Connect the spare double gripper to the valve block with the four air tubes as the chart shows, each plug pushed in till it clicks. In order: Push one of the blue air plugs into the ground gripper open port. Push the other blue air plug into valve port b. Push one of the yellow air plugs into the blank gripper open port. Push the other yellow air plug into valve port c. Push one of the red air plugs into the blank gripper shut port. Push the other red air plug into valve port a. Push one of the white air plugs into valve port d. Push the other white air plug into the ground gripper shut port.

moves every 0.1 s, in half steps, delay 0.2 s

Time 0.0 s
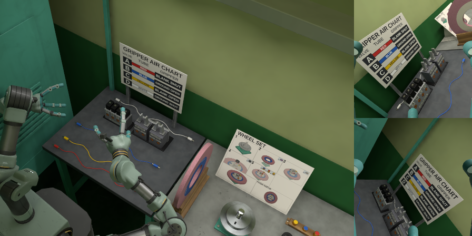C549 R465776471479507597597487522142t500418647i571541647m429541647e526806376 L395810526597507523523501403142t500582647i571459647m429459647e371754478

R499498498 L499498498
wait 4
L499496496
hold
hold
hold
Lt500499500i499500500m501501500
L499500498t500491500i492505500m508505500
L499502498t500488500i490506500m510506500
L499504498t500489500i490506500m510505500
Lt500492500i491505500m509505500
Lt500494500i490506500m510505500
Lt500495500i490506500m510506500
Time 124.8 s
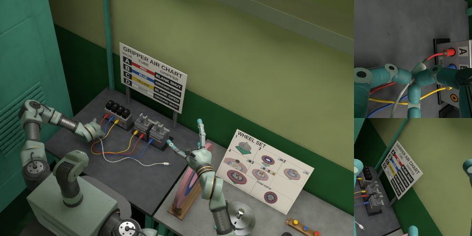C549 R539760447471507595595487530142t500418647i571541647m429541647e572799339 L428891550509572569507431572008t500512631i511495632m489495632e363811509

L595500490514560497500e526508507
L593516508512552498500e545514511
L579526524510538498500t500500501e547522510
L558530530506524500500
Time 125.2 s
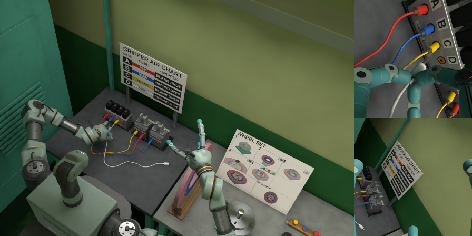C549 R539760447471507595595487530142t500418647i571541647m429541647e572799339 L444891548533566567528425560008t500512631i511495632m489495632e366812510

L532522524
hold
L503502503499502498500
Lm510501494
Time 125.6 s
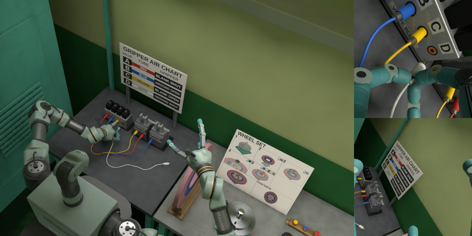C549 R539760448471507595595487530142t500418647i571541647m429541647e572799339 L452895552540564565534424555008t500512632i511495632m489495632e372815511

hold
hold
L501498508500498500500i490501493
L504496518
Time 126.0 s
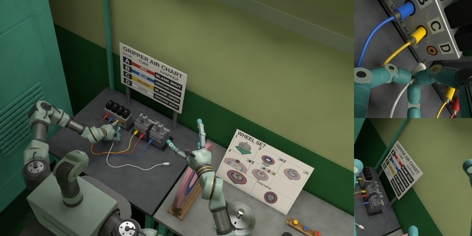C549 R539759447471507595595487530142t500418647i571541647m429541647e572799339 L452895552541564565534423555008t500512632i511495632m489495632e372815511

L508494522t500496498i491504495m509504495
L508494522502498499500
L509496518
L508496516t500496498i490504494m510504494
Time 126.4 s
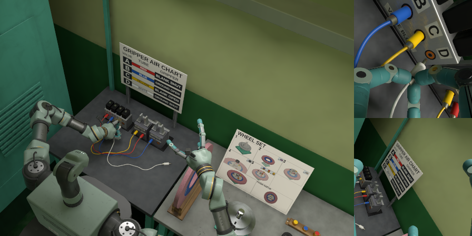C549 R539760447471507595595487530142t500418647i571541647m429541647e572799339 L454895555540564565534423555007t500511631i511495633m489495633e374814512

L509496514
L507496512
L503496509
L502496506500500500500i489504493m511504493
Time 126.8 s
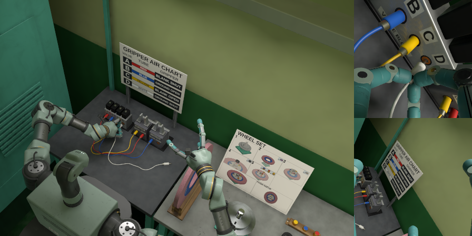C549 R539760447471507595595487530142t500418647i571541647m429541647e572799339 L455895558540564566533423555004t500508630i511496633m489496633e376814512

hold
L501496504
hold
hold
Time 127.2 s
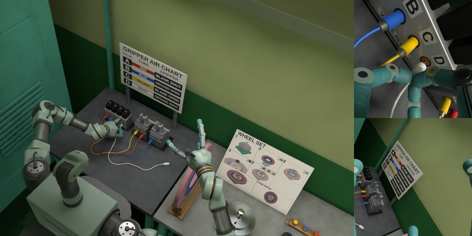C549 R539759447471507595595487530142t500418647i571541647m429541647e572799339 L455895558540564566533423555004t500508630i511496633m489496633e376814512

L503494507t500498499m512505492
L507492512i488505492
L509492518
L512492521
L512492521
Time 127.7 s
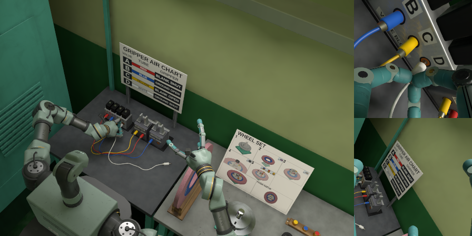C549 R539760447471507595595487530142t500418647i571541647m429541647e572799339 L456895559540564565533424555004t500507629i511496633m489496633e377814512

L513490523
L511490524
L510492520
L504492511
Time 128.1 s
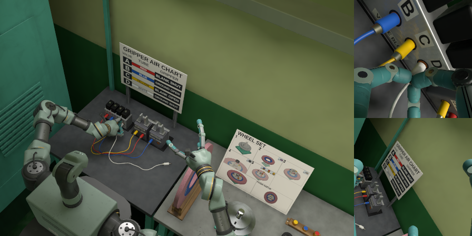C549 R538759447471507595595487530142t500418647i571541647m429541647e572799339 L457895560539565565533424556004t500507629i511496633m489495633e378814512

L499494503
L494496496
L492498490
L492498490
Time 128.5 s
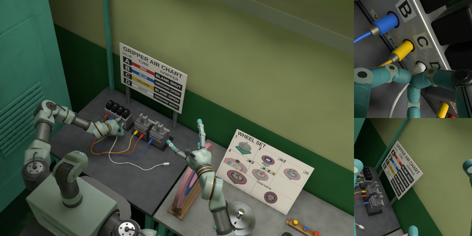C549 R539760447471507595595487530142t500418647i571541647m429541647e572799339 L457895560539565565533424555004t500506629i511496633m489495633e378814512

hold
Lt500498499
Lt500497499
Lm513504491
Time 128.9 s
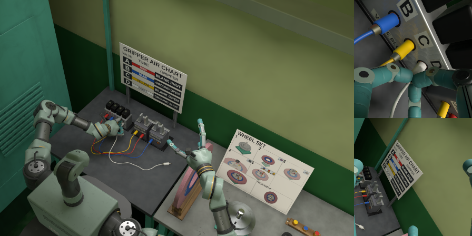C549 R539760448471507595595487530142t500418647i571541647m429541647e572799339 L457895560540564566533423555004t500508629i511497634m489497634e377814512

Li487504491
L493496494t500499499i489503492m511503492
L493496492t500505501i497499495m503499495
L491494488t500512503i505494498m495494498
L491492488t500514503i509492499m492492499
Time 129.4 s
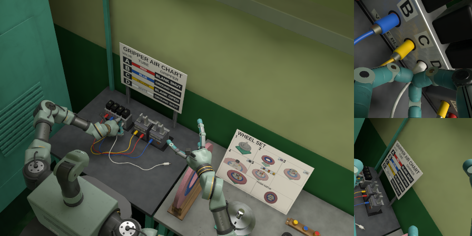C549 R539760447471507595595487530142t500418647i571541647m429541647e572799338 L456895560540564566533423555004t500508630i511498634m489497634e377814512

L492484490i509492501m491493501
L493472492m494496501
L504456482498504501500t500501500i504496501m498498500
L524444461499514503500i502499500
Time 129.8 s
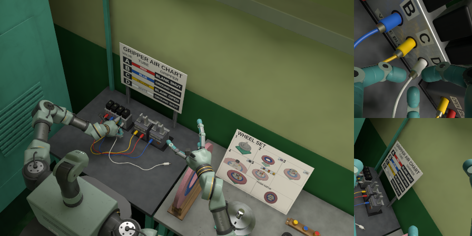C549 R539759447471507595595487530142t500418647i571541647m429541647e572799339 L455893558540564566533423555027t500522633i518489632m481489633e375813512

L554450437496526506500i500501500e524450508
L583470418495538508500
L604490406495546508500i499501500
L611504403493550511500
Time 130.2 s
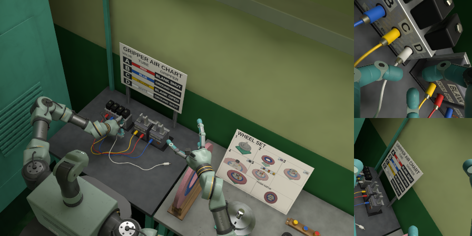C549 R538760447471507595595487530142t500418647i571541647m429541647e572799339 L462885550545566560541425552028t500522633i520489633m481489633e377806513

L615508402493550511500e588498506
L615508402493550511500
L615508402493550509500
L615508402493550509500
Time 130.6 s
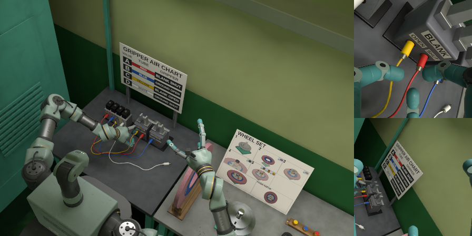C549 R539760447471507595595487530142t500418647i571541647m429541647e572799339 L481887534555571543558430541028t500522633i519489633m481489633e390805514

L614508404493550509500
L615508402493550509500
L610512406493548509500
L600522414495546508500
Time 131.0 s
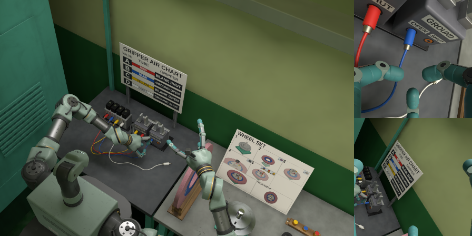C549 R539760447471507595595487530142t500418647i571541647m429541647e572799338 L500889518561576524571435525028t500522633i519489633m481489633e409801513

L577532433496536506500
L550538456497524503500
L523532476
L505520492
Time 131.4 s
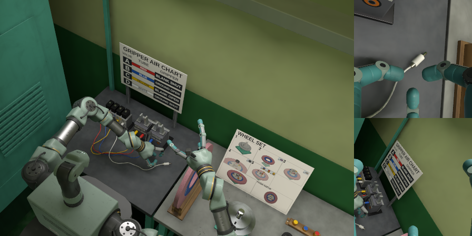C549 R539760447471507595595487530142t500418647i571541647m429541647e572799338 L515894506561579508578438510028t500522633i519489633m481489633e427799507

hold
hold
hold
hold
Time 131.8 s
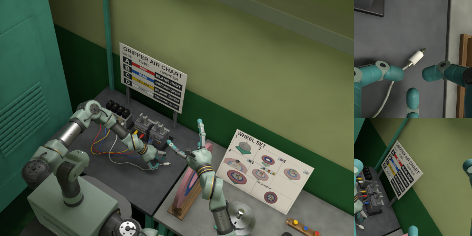C549 R539760447471507595595487530142t500418647i571541647m429541647e572799339 L516897505561579507578438509028t500522633i519489633m481489633e429801507

L504504499
L509510501
L518520502500498500500
L523528504
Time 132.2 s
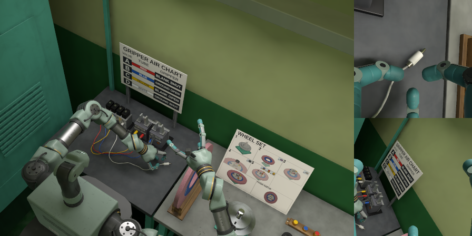C549 R539760447471507595595487530142t500418647i571541647m429541647e572799338 L517897505561579507578438509028t500522633i519489633m481489633e430802506

L527532505500496500500
L527532505
L522524502
L515518501502498499500t500496500i496502500m503502500
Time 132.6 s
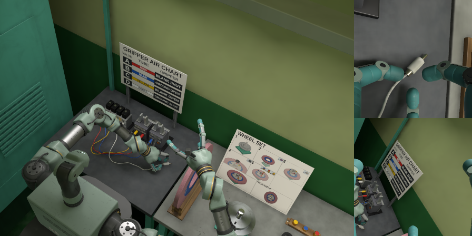C549 R539760447471507595595487530142t500418647i571541647m429541647e572799338 L521902506561579508578438511028t500522633i519489633m481489633e435806504

L507510502t500495500m504503500
L500510500i495502500m504503500
Lt500496500i495502500m504503500
L497504499t500496500i496502500m504502500
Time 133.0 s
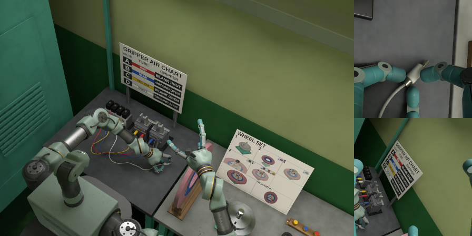C549 R539760447471507595595487530142t500418647i571541647m429541647e572799339 L524905506561579509578438511020t500518633i516491633m484491632e437808502

Li496502500m505502500
Lt500496500i495502500m505501500
Lt500501500i498501500m500499500
Lt500499499i497501498m503501498
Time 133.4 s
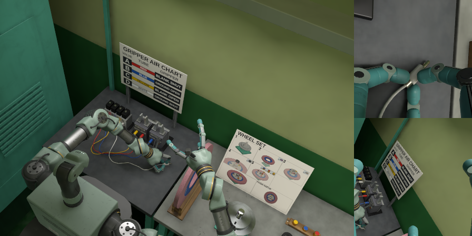C549 R539760447471507595595487530142t500418647i571541647m429541647e572799339 L524905506561579509578438511012t500515633i512494633m488494633e438809502

Lt500497497i495502496m505502496
L497502499
hold
Li495502497m506502496
